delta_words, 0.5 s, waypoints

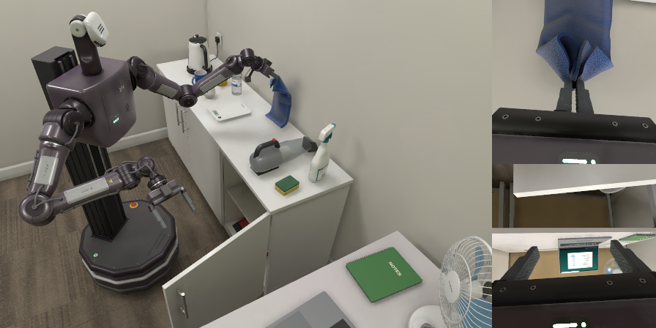R -213 926 819, 56 57 -60, 73 0 68, 110. L 170 792 1660, 70 61 37, -47 0 88, 6. Camera 1802, 2 64 77, 100 -2 0

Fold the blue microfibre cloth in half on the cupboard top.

R right 0 tipaway 0 L right 21 up 74 away 11 tipright 1 close 2
